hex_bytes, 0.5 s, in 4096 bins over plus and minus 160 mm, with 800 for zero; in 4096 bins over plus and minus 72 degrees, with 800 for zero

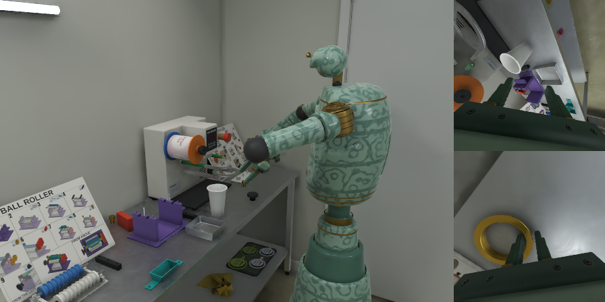R 235 738 2111, -1 100 0, 51 0 -86, 23. L 72 533 1441, -62 77 16, 21 36 -91, 66. Base. Camera 1520, 0 28 96, 100 1 0

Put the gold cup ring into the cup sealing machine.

7FD7FB80C800800800FFF800800800800800800666800800800
